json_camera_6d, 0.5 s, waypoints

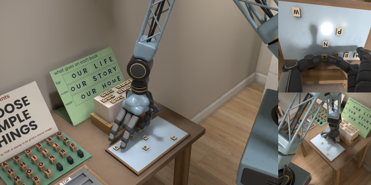R -4 145 1212, -3 86 51, -71 35 -62, 10, tips 0 -19 158, 30 106 170, 0 14 159, -30 110 169. Camera 1608, -2 -83 -56
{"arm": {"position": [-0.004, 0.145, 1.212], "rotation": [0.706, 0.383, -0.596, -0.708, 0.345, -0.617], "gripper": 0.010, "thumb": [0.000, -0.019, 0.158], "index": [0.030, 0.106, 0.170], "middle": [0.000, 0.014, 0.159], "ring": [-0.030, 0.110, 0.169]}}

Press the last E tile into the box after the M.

{"arm": {"position": [0.005, 0.047, 1.194], "rotation": [0.707, 0.386, -0.593, -0.706, 0.320, -0.632], "gripper": 0.000, "thumb": [0.000, -0.017, 0.157], "index": [0.030, 0.106, 0.170], "middle": [0.000, 0.012, 0.158], "ring": [-0.030, 0.105, 0.171]}}
